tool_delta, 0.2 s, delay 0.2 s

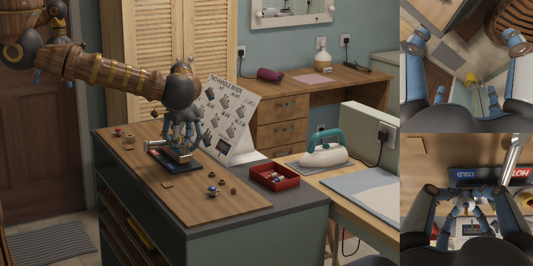R -69 784 1972, 0 100 0, 34 0 94, 50, tips 0 -35 179, 34 0 179, 0 34 179, -35 0 179. L -577 601 2294, 0 100 0, 43 0 -90, 195, tips 0 110 179, 110 0 179, 0 -110 179, -110 0 179. Base. Camera 884, 0 35 94, 100 1 0

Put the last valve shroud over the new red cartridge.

R500500461500500500504t500498500i503501500m500502500r498500500 L500500500 B500500500
